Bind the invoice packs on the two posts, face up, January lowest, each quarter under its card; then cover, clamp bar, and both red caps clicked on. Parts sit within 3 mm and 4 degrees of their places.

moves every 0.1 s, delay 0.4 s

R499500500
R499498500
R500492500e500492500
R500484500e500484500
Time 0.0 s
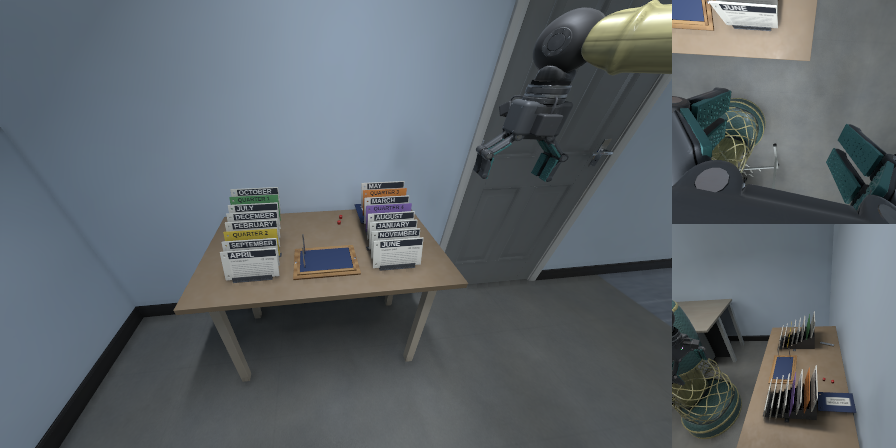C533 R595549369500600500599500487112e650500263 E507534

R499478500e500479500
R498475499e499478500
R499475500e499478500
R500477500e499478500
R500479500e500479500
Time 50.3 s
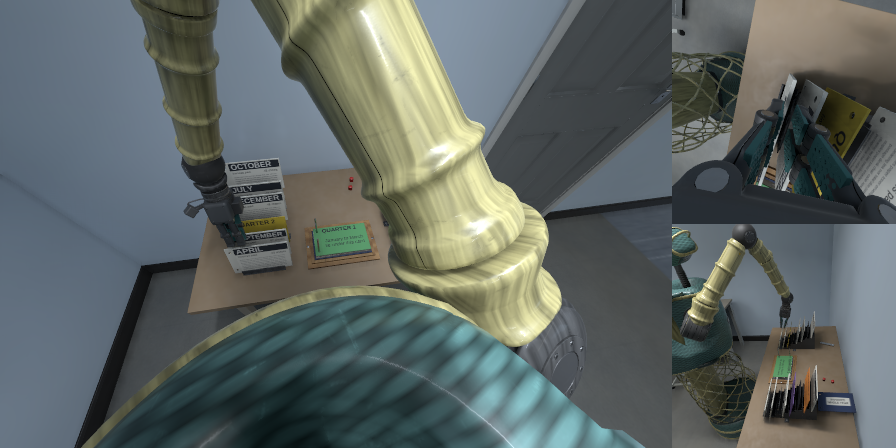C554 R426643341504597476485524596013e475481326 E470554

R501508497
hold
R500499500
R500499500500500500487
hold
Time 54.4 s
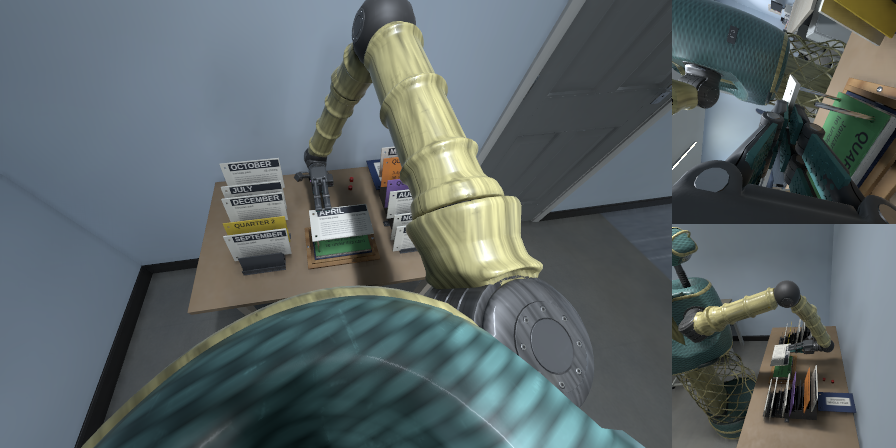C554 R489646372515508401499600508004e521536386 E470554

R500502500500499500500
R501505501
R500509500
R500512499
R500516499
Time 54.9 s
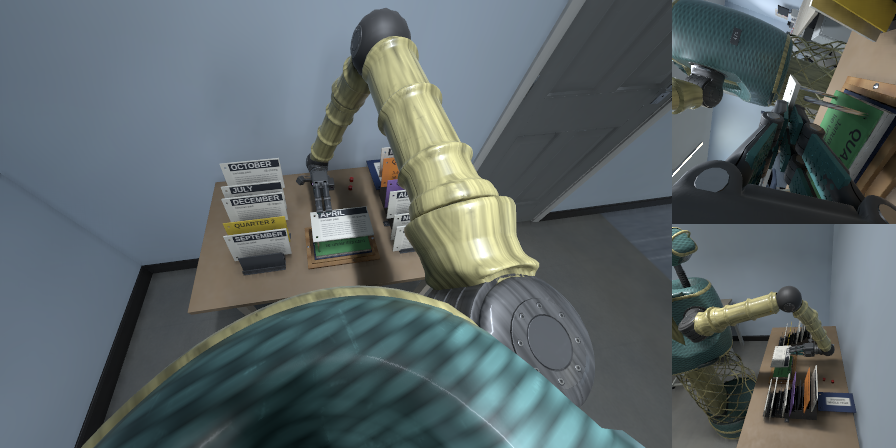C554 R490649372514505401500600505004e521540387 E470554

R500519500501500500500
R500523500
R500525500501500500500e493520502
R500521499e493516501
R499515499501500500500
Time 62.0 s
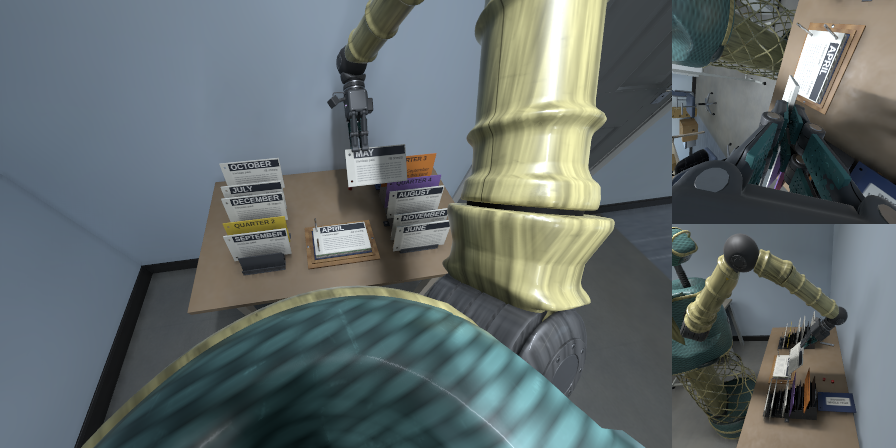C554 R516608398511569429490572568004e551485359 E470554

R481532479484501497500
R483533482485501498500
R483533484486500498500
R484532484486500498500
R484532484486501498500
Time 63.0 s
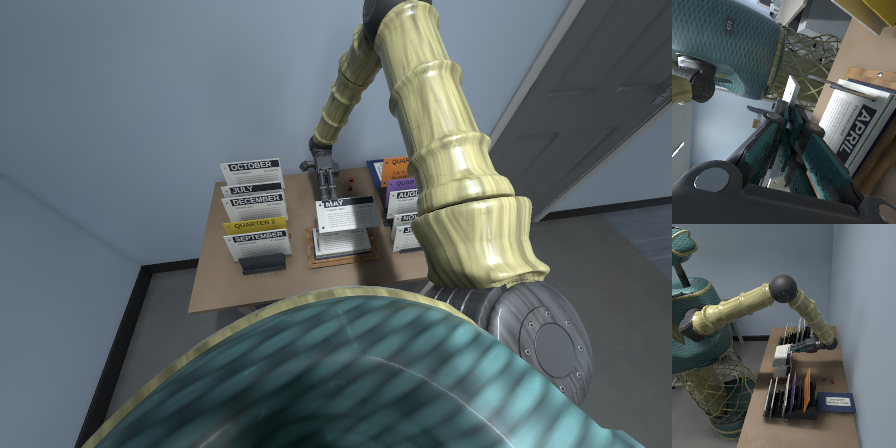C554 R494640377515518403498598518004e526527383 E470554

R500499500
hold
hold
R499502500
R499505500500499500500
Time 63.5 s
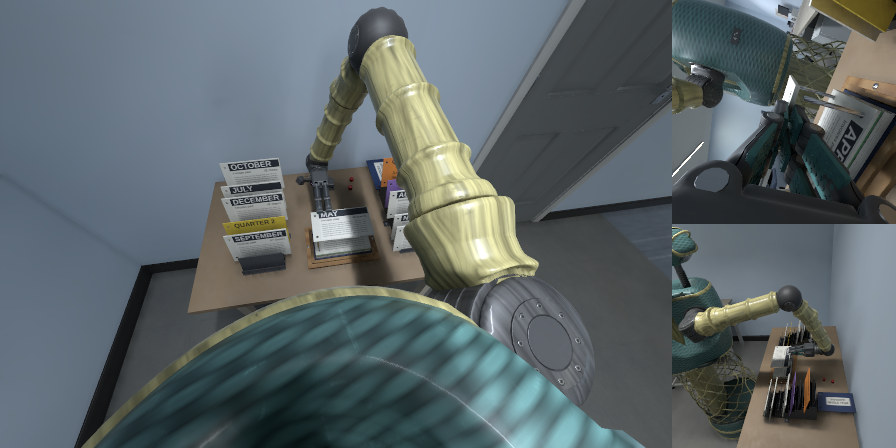C554 R490649372514505401500600505004e520540386 E470554

R500509500
R500513500
R500521500501500500500
R500528500
R499528499501500500500
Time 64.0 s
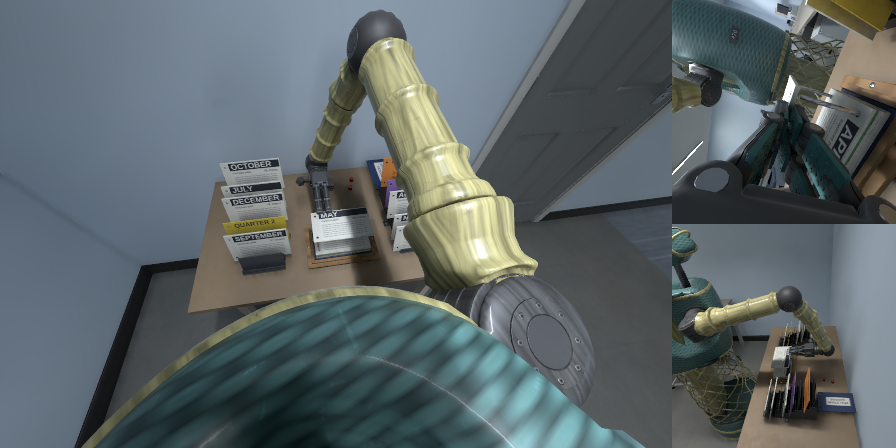C554 R490650373515505401500600505004e519541387 E470554

R499523499
R500513499501500500500
hold
hold
hold
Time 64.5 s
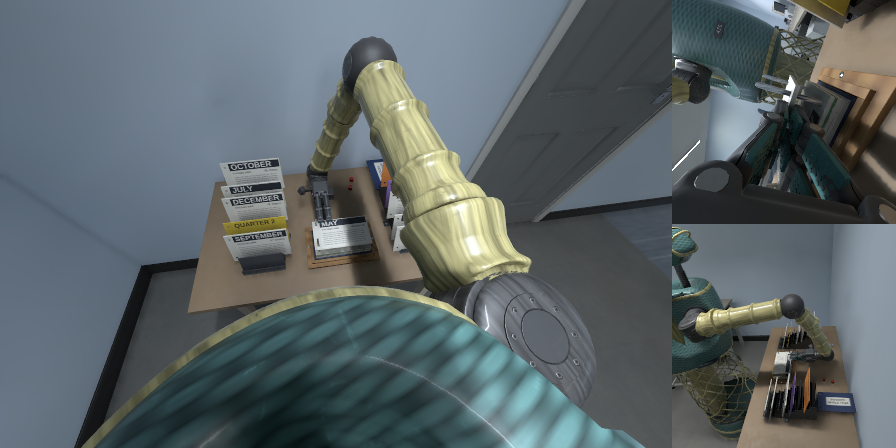C554 R490663372515506401499600506004e517551388 E470554

R500500500500500500510
R500500500500500500507
hold
hold
R501499501
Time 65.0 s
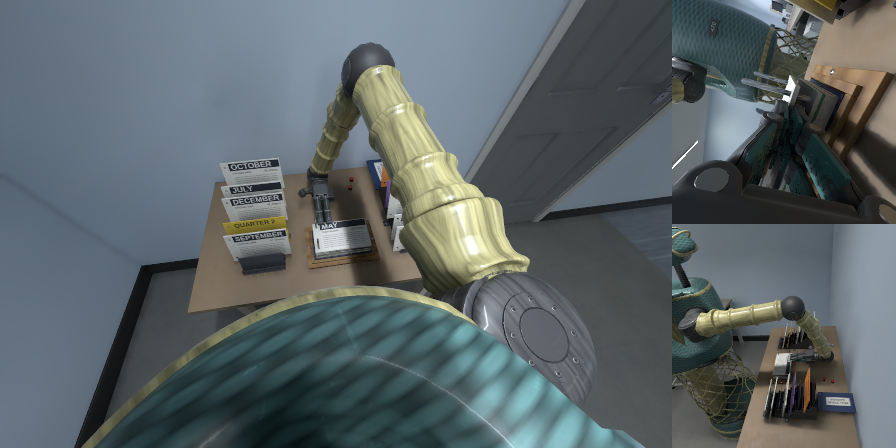C554 R490666373515507401499600507004e517554389 E470554

R507498510
R514497519501500500500e506499501
R521490515506500501500
R524482505512500502500
R524475496516500502500
R523472491517500502500
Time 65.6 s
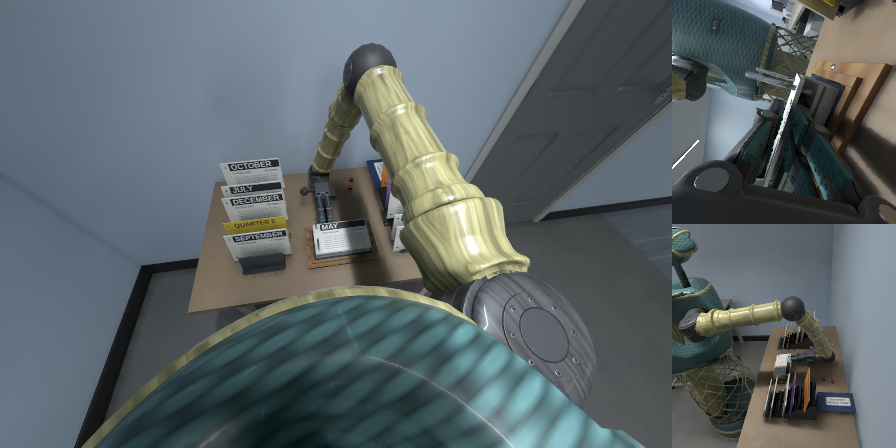C554 R492665376515507401499600507013e518554389 E470554

R523472489518499503500
R524473489519499503500
R524474489519500503500e524439474
R525475489518500503500
R526477490518499503500
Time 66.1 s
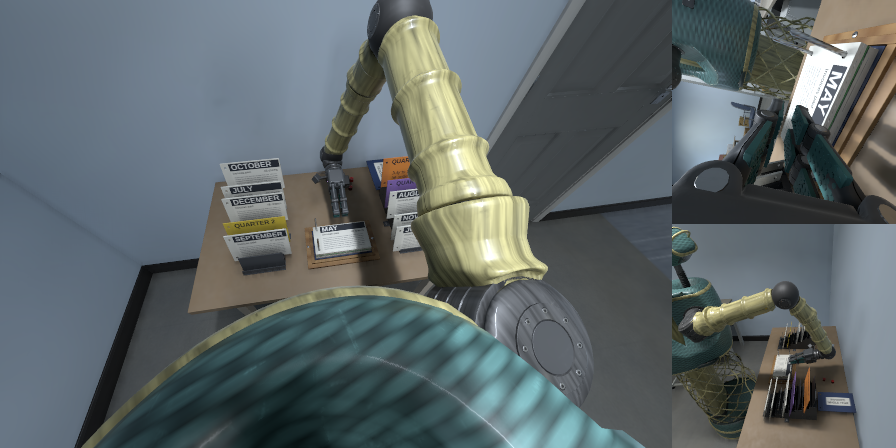C554 R505654376514532406496595532013e529532386 E470554

R529481490518499503500
R532484491518499502500
R533487491518500502500
R535491491518500503500
R538494491518499503500
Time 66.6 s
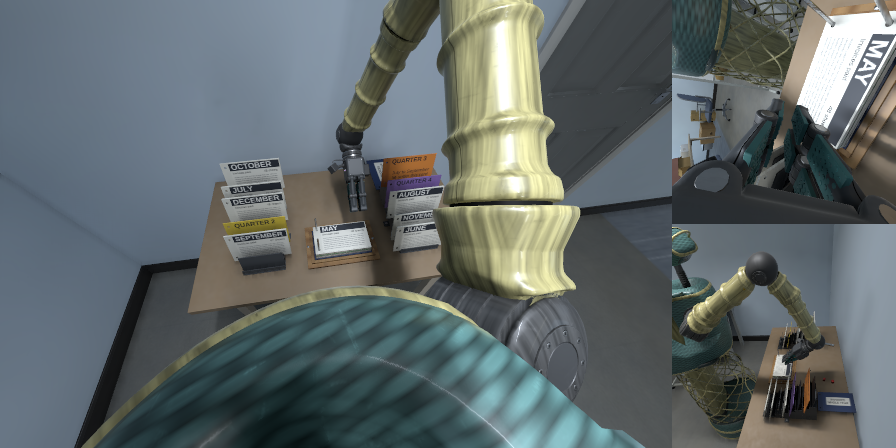C554 R519641370511563423490578562013e543500372 E470554

R541497492518499502500
R542500493518500502500
R542504493518500502500e516479471
R541508492517500502500
R530513492512500501500
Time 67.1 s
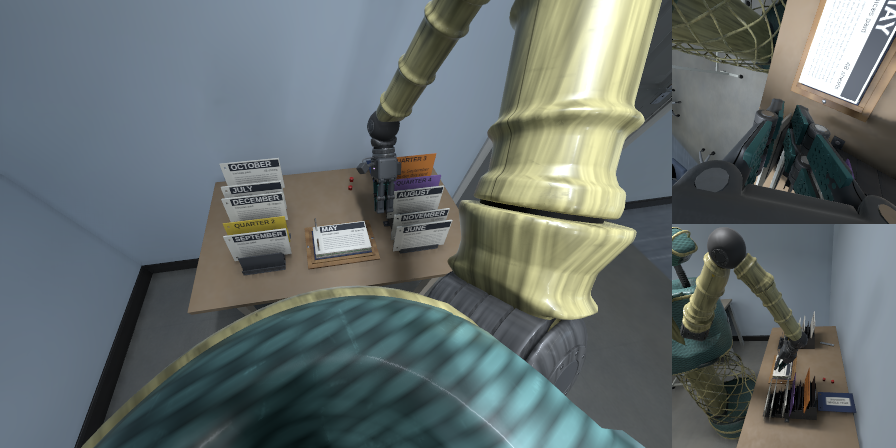C554 R539636365507586449486552585013e559479353 E470554

R517515494507499500500
R507511498
R502503499501500499500
hold
R500499499
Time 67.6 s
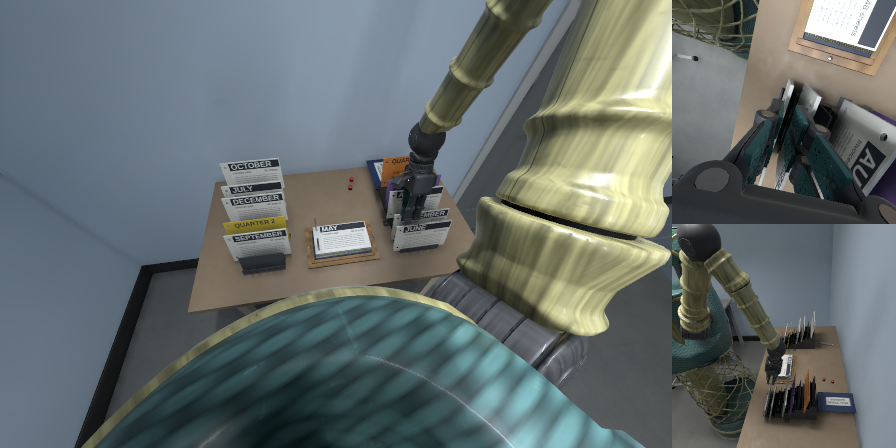C554 R559641361503597474485526595013e570470341 E470554

R500502500
R500509498
R500516495
R500517495
R500514496
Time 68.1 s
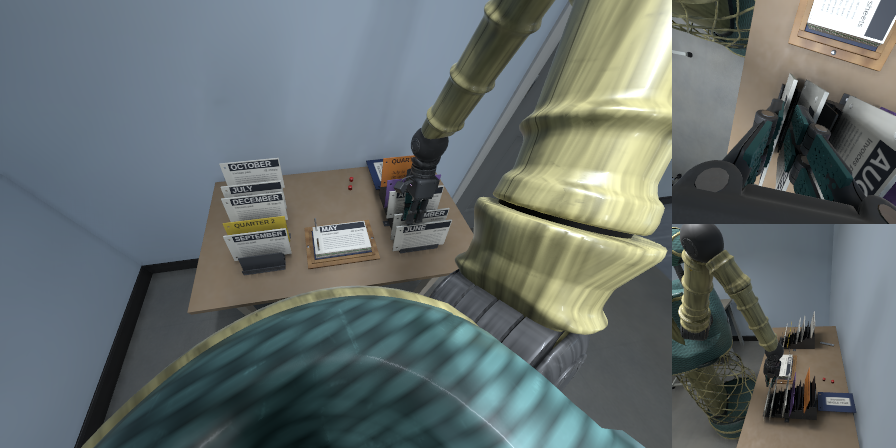C554 R560642361504597476485524596013e569471342 E470554

R500507497
hold
hold
R499500500500500500487
hold
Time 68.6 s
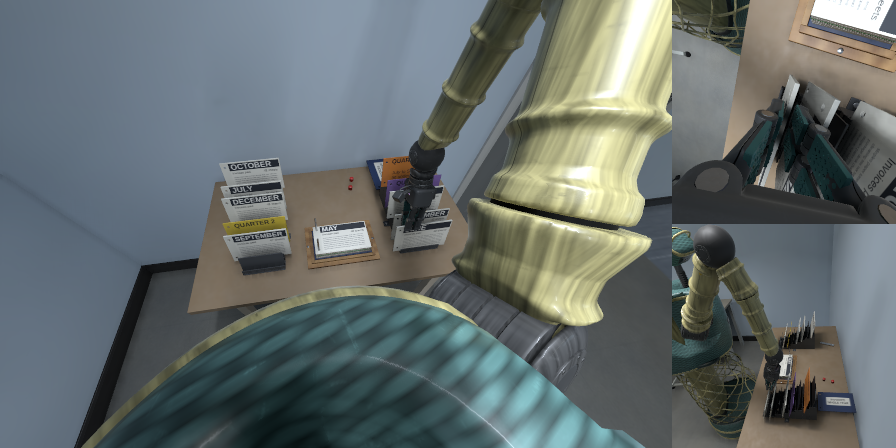C554 R560650359504597476485524596013e567476348 E470554

hold
hold
hold
hold
R498485504
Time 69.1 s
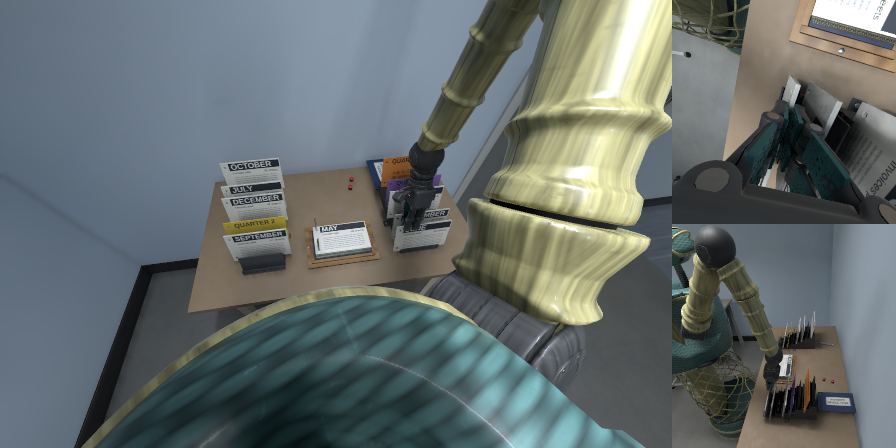C554 R560650359504597476485525596005e567477349 E470554

R496468507
R492456509
R486451509
R481450511498499499500
R476455511494500499500
R469471509488500498500
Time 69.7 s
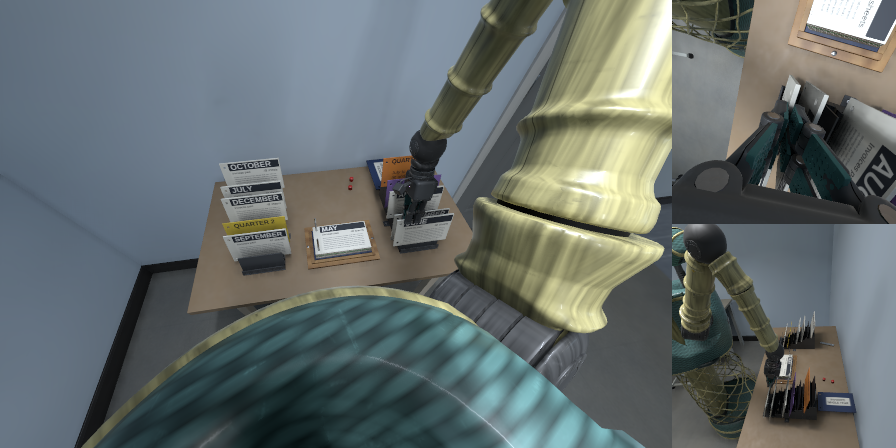C554 R559641361504597476485525596004e568472343 E470554

R463487506483500498500
R461497506481500497500
R462500505481500497500
R462500503481501498500e474525539
R461499503481501498500e473527538
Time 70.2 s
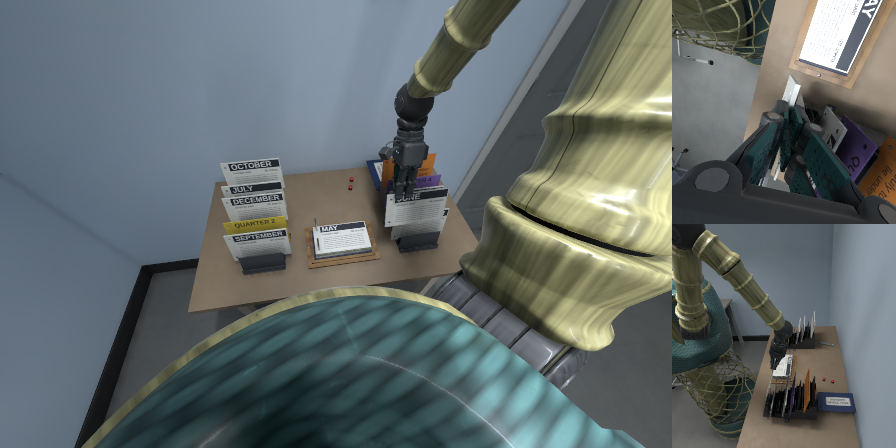C554 R546620366506593465485536592004e567461329 E470554

R461500504480500497500
R462502504480500497500
R465505504481501497500
R468509503482501498500
R471515502483501498500
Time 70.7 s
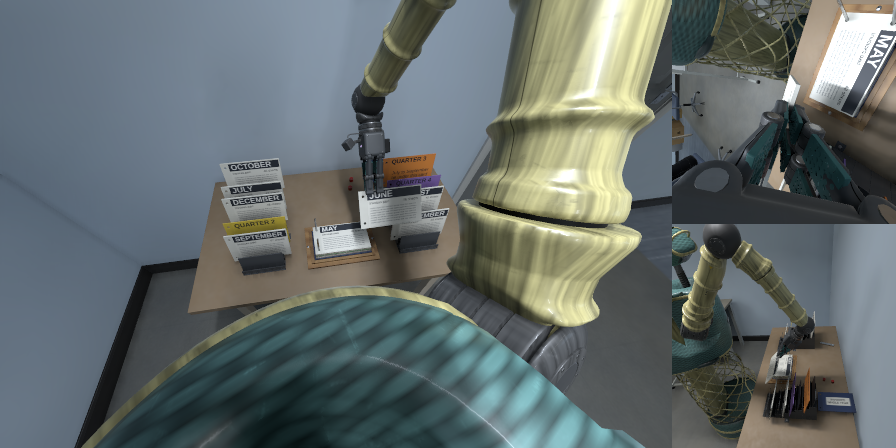C554 R525619369511575435489566574004e553473348 E470554

R474521502484501497500
R477525502484501498500
R479527502485500498500
R481529501486500498500
R481530500486501498500e476550521
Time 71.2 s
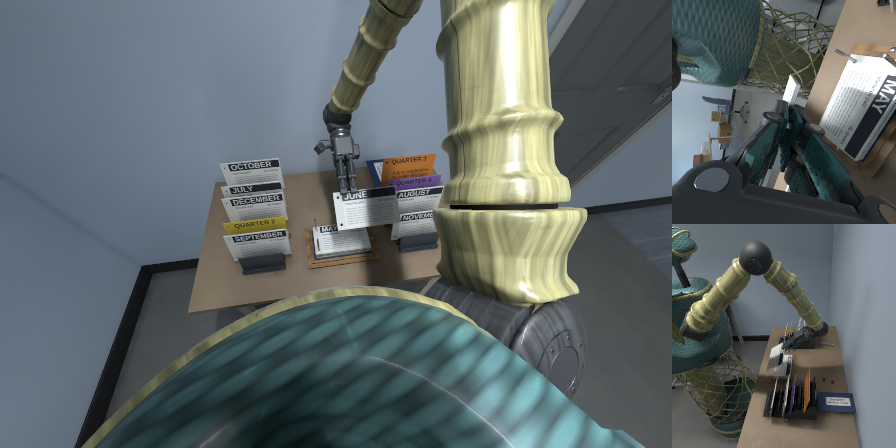C554 R507624371514548414493588548004e539492366 E470554

R481529501486501498500
R481528501486500498500
R484525501488500498500
R488520500491501498500
R494510499495501499500
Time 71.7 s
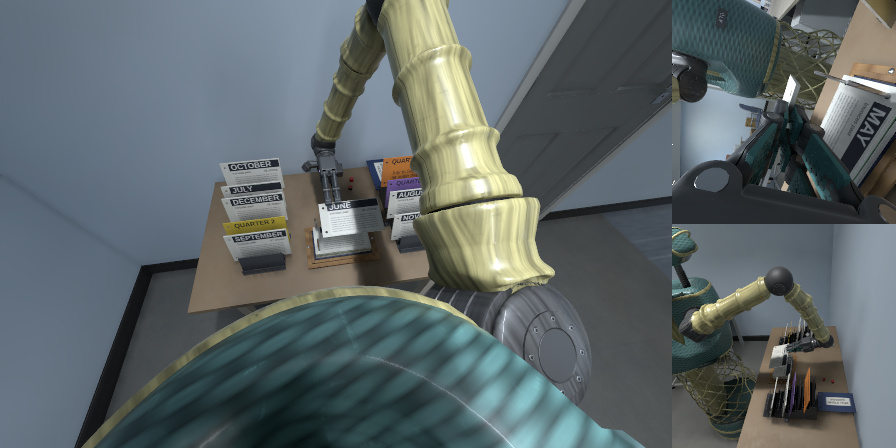C554 R496639372515522404497597522004e526518380 E470554

hold
R500500499
hold
hold
hold
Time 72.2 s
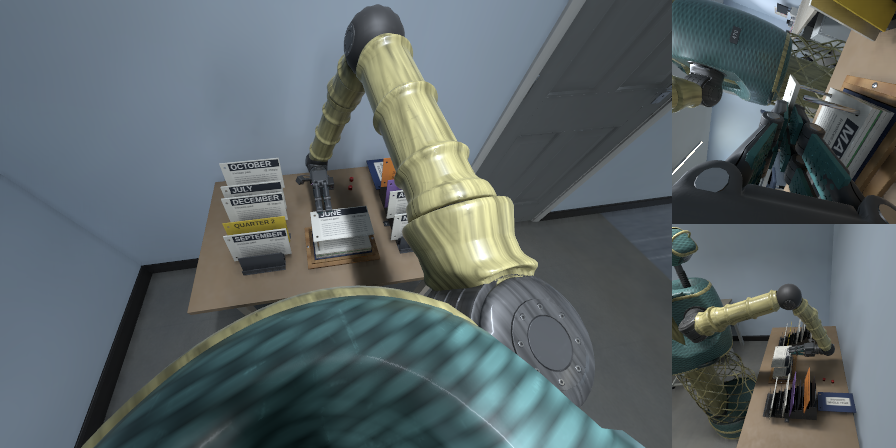C554 R490649372515505401500600505004e518539386 E470554

R500502499499500499500
R500505499
R500509500
R500513500
R500520499
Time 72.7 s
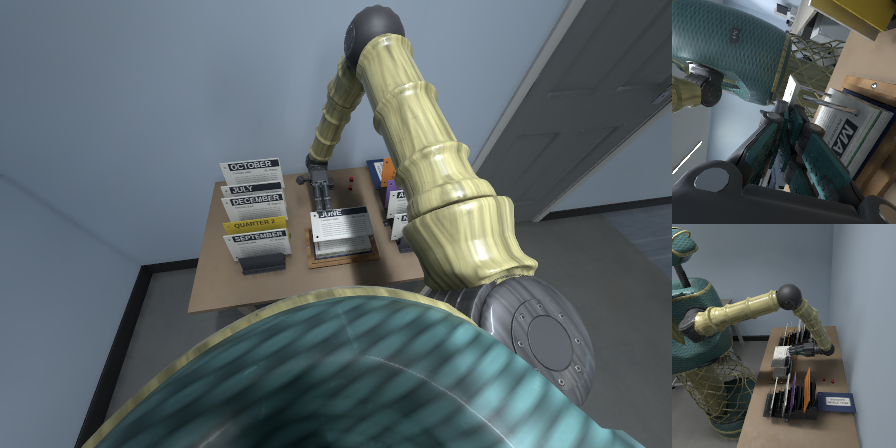C554 R490649373515506401500600506004e518539386 E470554

R500525499
R500525500501500500500
R500521500
R500511499
R500503499
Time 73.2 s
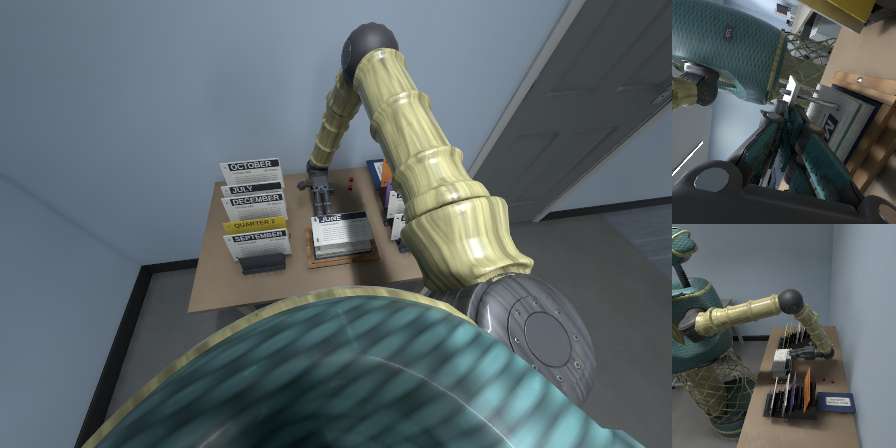C554 R490657373515505401500600505004e517545387 E470554

hold
hold
R500500500500500500510
R500500500500500500507
hold
hold
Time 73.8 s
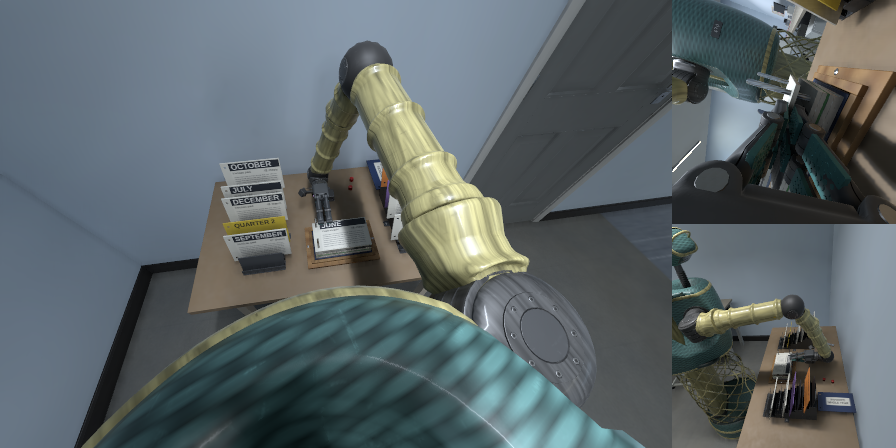C554 R490664372515506401500600506004e516553388 E470554

R503499505e500500500
R510498515e503502501
R511491518503500501500e506491500
R506479514508500502500
R498466506513500502500
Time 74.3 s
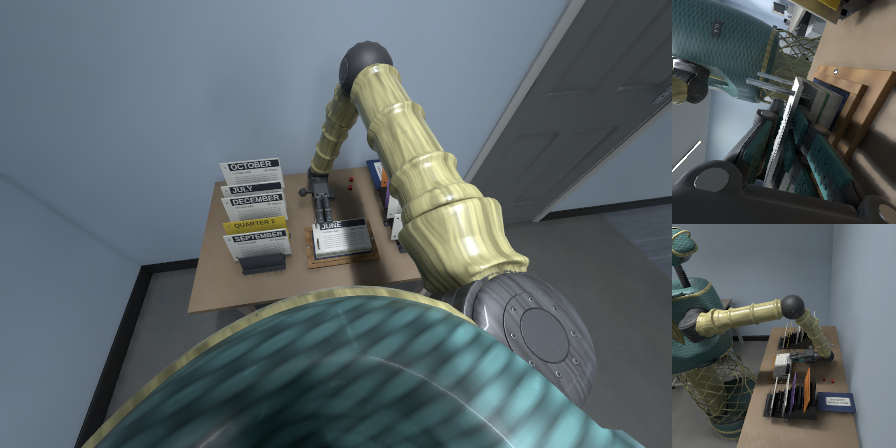C554 R490664373515506401500600506013e516553388 E470554

R491459499517500502500
R487458495518499502500
R484460495517499503500
R481463495517500503500
R478467493517500503500e495446471
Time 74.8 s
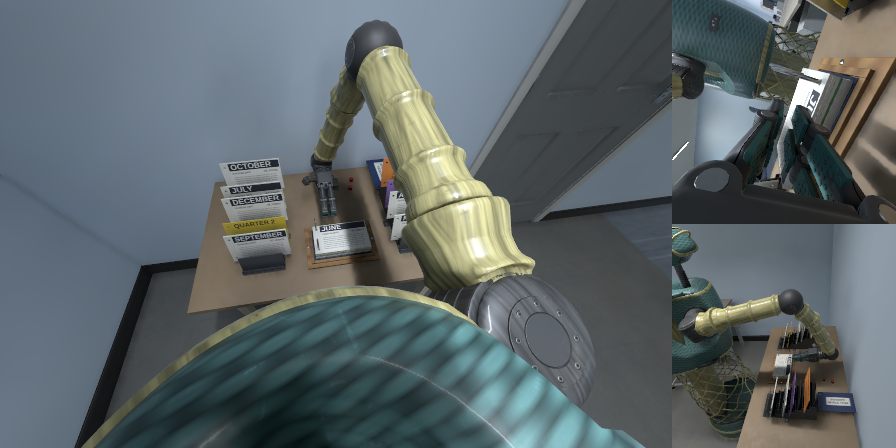C554 R493656379514517402498599517013e519541386 E470554

R474471492517500503500
R469475491518500502500
R466480491518500502500
R462485490517500503500
R458490489517500503500
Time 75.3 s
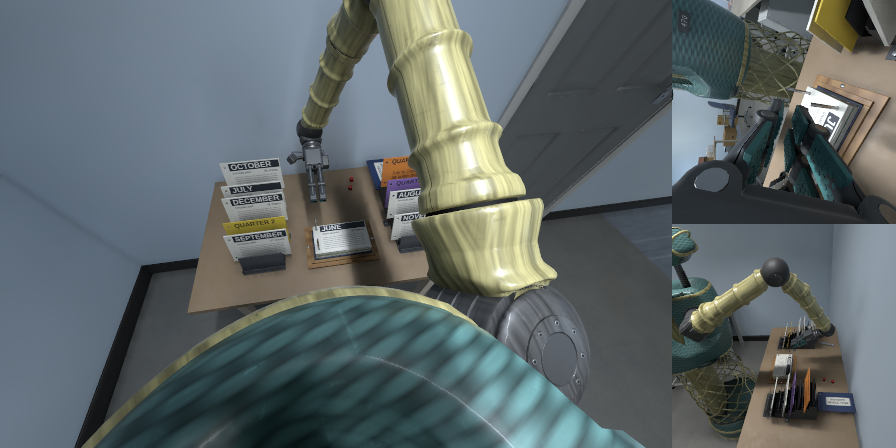C554 R484635376513549414493587548013e520508373 E470554

R454494488517500503500
R452497487517500503500e468480467
R451500487516500503500e465483466
R451501487516500503500
R451501487516500503500
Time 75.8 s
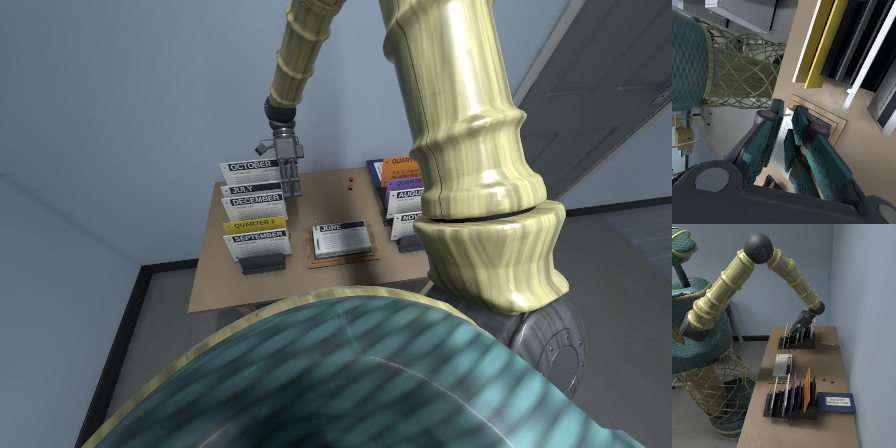C554 R464626371510575435489566574013e511488357 E470554

R454505487515500503500
R458512486514500503500
R469517488511500503500
R483520490506500502500
R495516495e487507497
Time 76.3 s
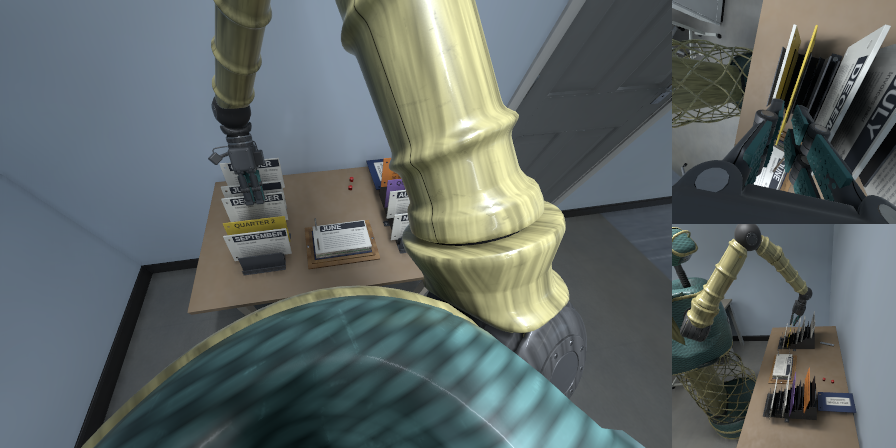C554 R437625365507592461486540591013e492479338 E470554

R500507499e494503499
R500501499e500500501
R500500499
hold
hold
